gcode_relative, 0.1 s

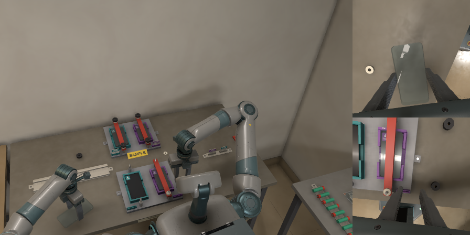R 367 -90 108, 0 0 -100, -13 -99 0, 42. L 427 408 38, 0 0 -100, -92 -38 0, 71. Base. Camera -544 415 1379, 68 -34 -65, -41 -91 5

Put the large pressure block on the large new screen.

T1 G91 G1 X5.4 Y-23.3 Z-0.1 A0.1 B0.3 C0.2 S41.6
T2 G91 G1 X7.4 Y-21.8 Z4.4 A0.0 B0.0 C4.3 S61.4
